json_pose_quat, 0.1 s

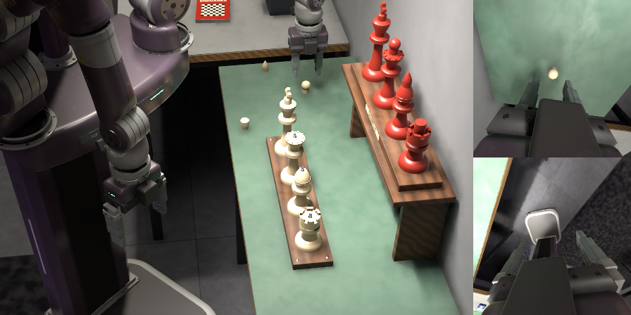R 315 -151 202, 0 0 -100, 0 -100 0, 94. L 164 593 66, 1 1 -100, -70 -71 -1, 48. Base. Camera 1049 -726 1163, -49 57 -66, 77 64 -2
{"right": {"position": [0.315, -0.151, 0.202], "rotation": [0.000, 1.000, 0.000, -0.001], "gripper": 0.094}, "left": {"position": [0.164, 0.593, 0.066], "rotation": [0.004, -0.926, 0.378, -0.002], "gripper": 0.048}, "base": [0.000, 0.000, 0.000]}

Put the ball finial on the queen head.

{"left": {"position": [0.165, 0.591, 0.048]}}
